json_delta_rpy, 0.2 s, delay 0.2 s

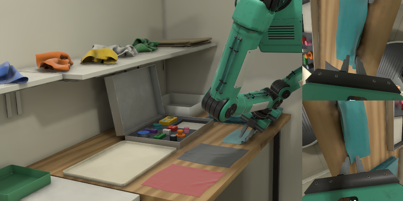R 261 -345 27, 50 6 -87, 87 -3 50, 20. L 266 -183 27, 50 -9 -86, -86 2 -50, 20. Base. Camera -279 1518 585, 50 -84 -21, -87 -50 -4

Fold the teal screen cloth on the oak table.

{"right": {"position": {"x": -8.0, "y": -0.1, "z": 13.6}, "rotation": {"roll": 0.5, "pitch": 0.5, "yaw": -0.5}}, "left": {"position": {"x": -4.5, "y": 1.3, "z": 7.6}}}
